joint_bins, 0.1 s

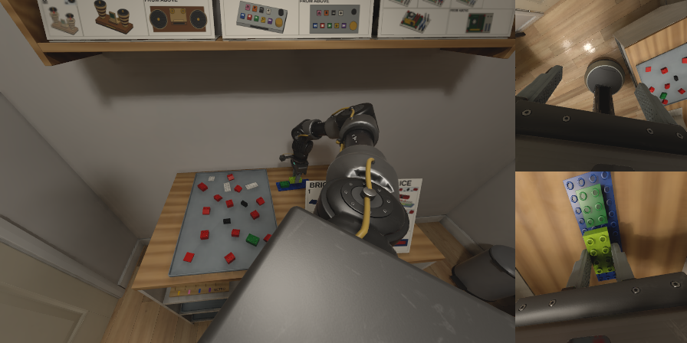R joints 90 84 -123 72 -58 10 37, 321 -730 56, 0 0 -100, 69 -72 0, 30. L joints 137 6 -134 68 -78 57 139, 585 185 484, 0 0 -100, 0 -100 0, 110. Torso joints 808. Base. Head -54 41. Camera 99 -69 692, 44 -61 -66, -81 -58 0

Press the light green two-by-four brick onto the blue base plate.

128 128 128 128 128 128 128 0 128 128 128 128 128 128 128 255 128 128 128 128 128 128
